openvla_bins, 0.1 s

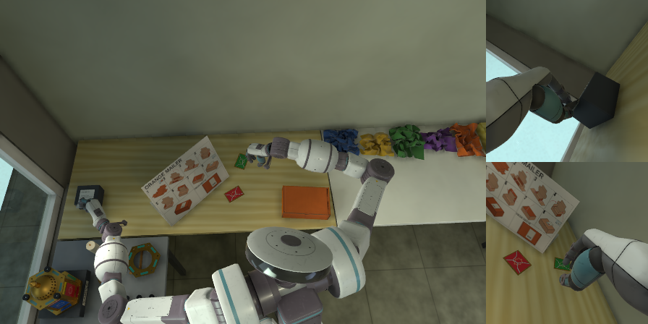R 66 -1 1788, 1 49 87, -78 -54 31, 24, tips 22 36 153, 30 81 155, 6 80 155. L -818 228 1805, -77 -2 63, 22 93 30, 1, tips 22 -46 154, 30 -68 156, 6 -68 155. Base. Camera 2578, -1 -47 -88

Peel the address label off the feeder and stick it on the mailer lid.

128 128 128 128 128 128 52 128 128 128 128 128 128 128 128 128 128 128 128 129 128 128 1 129 121 126 128 134 126 128 128 126 128 128 128
